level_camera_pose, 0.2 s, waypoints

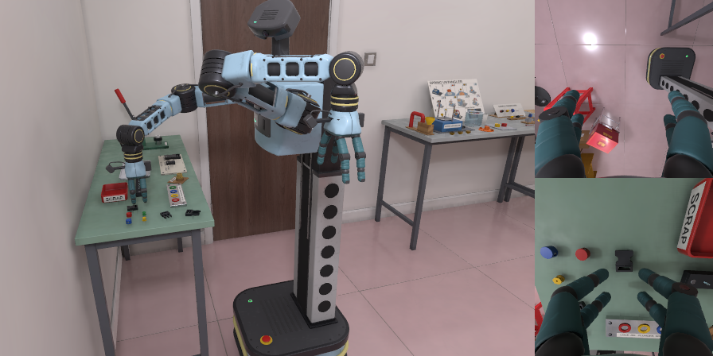R -449 544 1247, 1 100 0, -36 0 93, 38, tips 19 -27 131, 19 27 131, -19 27 131, -19 -27 131. L 167 294 844, 0 100 0, -29 0 96, 112, tips 19 66 131, 19 -66 131, -19 -66 131, -19 66 131. Base. Camera 590, 0 36 93, 100 0 0
R388636562501600500464500593038t500500500i500500500m500500500r500500500 L542574461500600500471500596112t500500500i500500500m500500500r500500500 B500500500

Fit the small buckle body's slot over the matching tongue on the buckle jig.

R387636562500600500464500593038
